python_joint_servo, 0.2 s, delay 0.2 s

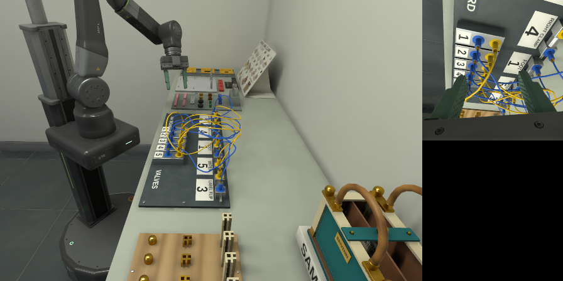R joints -79 18 111 -27 68 128, 263 273 202, 37 -29 -88, 58 81 -3, 61. Torso joints 490. Camera 946 -493 570, -46 71 -53, 82 57 4
arm.servo_j([-1.387, 0.315, 1.931, -0.465, 1.181, 2.243])
arm.gripper.move(0.061)
torso.move(0.490)

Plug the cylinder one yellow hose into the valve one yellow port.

arm.servo_j([-1.364, 0.208, 1.858, -0.340, 1.239, 2.108])
arm.gripper.move(0.090)
